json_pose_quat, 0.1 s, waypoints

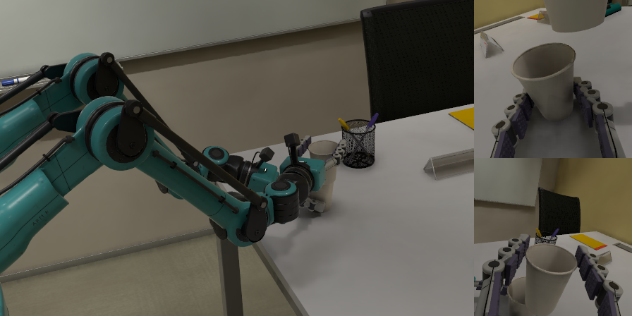R 814 193 934, 67 74 0, 74 -67 1, 67. L 817 240 777, 82 -47 -31, -50 -87 0, 55. Camera 220 -1195 1679, 24 86 -45, 95 -31 -7
{"right": {"position": [0.814, 0.193, 0.934], "rotation": [0.285, -0.646, -0.290, -0.646], "gripper": 0.067}, "left": {"position": [0.817, 0.240, 0.777], "rotation": [0.152, 0.783, -0.208, 0.567], "gripper": 0.055}}

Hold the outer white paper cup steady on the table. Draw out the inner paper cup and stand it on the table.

{"right": {"position": [0.806, 0.101, 0.883], "rotation": [0.283, -0.648, -0.290, -0.645]}, "left": {"position": [0.816, 0.240, 0.777], "rotation": [0.151, 0.782, -0.212, 0.567], "gripper": 0.085}}
